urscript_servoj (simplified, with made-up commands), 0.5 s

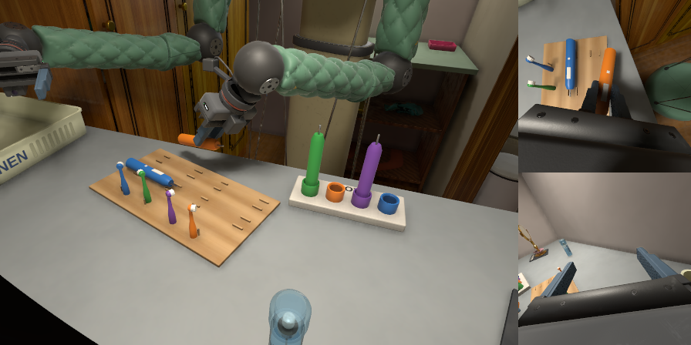R joints 13 3 6 90 78 -66 107, 837 -163 217, 55 83 -13, 83 -55 0, 110. L joints -5 3 -13 111 33 -89 91, 571 28 83, 12 -57 -81, -94 20 -28, 22. Torso joints 945. Camera 1000 456 419, -68 -45 -58, -57 82 3
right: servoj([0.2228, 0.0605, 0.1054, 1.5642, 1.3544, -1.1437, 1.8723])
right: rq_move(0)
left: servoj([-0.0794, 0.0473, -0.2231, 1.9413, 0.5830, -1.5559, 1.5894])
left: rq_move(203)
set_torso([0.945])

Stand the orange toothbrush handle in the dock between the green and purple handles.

right: servoj([0.2234, 0.0606, 0.1056, 1.5628, 1.3543, -1.1436, 1.8720])
left: servoj([-0.1252, 0.2209, -0.3134, 2.1202, 0.4195, -1.6015, 1.4819])
left: rq_move(255)
